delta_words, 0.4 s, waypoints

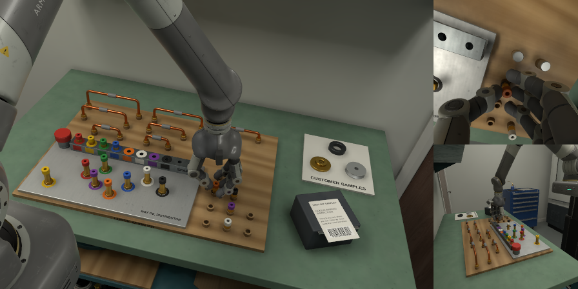R 63 701 667, 7 100 0, 99 -7 9, 12, tips 0 -17 176, 30 9 177, 0 18 179, -30 9 177. Base. Camera 758, 6 65 75, 100 -9 0

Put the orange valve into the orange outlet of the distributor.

R left 19 up 29 away 9 ccw 3 close 12t500504499i500501501m500494498r500500500
